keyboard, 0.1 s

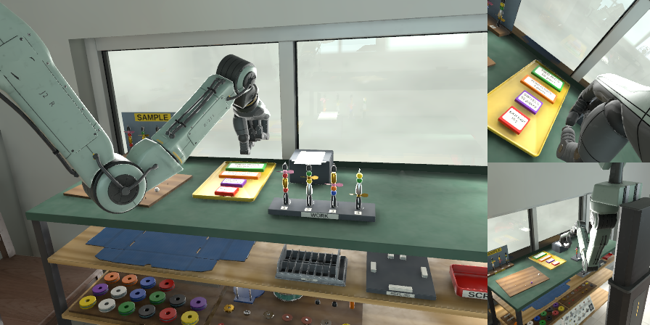R -5 326 1033, 1 100 6, 28 -6 96, 0, tips 23 43 129, 25 67 131, 8 53 81, -13 50 72. Base. Camera 466, -2 32 95, 100 6 0

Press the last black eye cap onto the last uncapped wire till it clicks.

> d22 r4 s10
